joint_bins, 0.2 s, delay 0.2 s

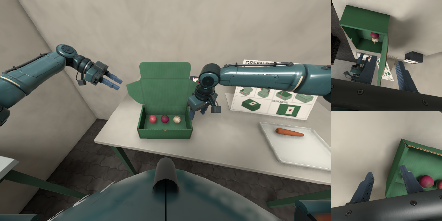R joints 98 38 -104 105 88 -79 39, 466 -148 123, 10 -3 -99, -47 88 -7, 55. L joints 82 46 -75 60 129 -82 -79, 579 231 215, 2 -77 -64, 100 0 4, 40. Torso joints 374. Base. Head 0 45. Camera 111 0 504, 71 0 -71, 0 -100 0

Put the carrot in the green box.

129 157 126 132 125 125 83 121 128 128 128 128 128 128 128 92 128 128 128 128 128 128
